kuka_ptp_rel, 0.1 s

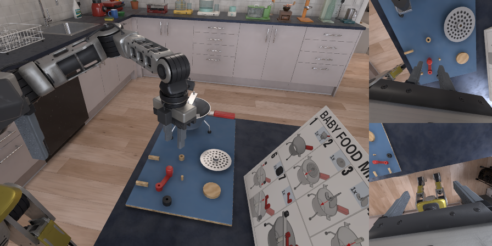R joints 140 28 -99 99 -44 98 -109, 331 -80 1222, 0 0 -100, 0 -100 0, 110. L joints 117 51 -111 96 106 -88 -80, 462 265 1040, 0 1 -100, 85 -52 0, 38. Torso joints 414. Base. Camera 574 -219 1438, -14 81 -57, 98 18 2

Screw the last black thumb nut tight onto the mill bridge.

R: PTP_REL {A1 -0.02, A2 0.05, A3 -0.02, A4 0.07, A5 -0.03, A6 -0.04, A7 0.00}
L: PTP_REL {A1 -0.23, A2 -2.56, A3 -1.06, A4 0.27, A5 0.62, A6 2.07, A7 13.36}
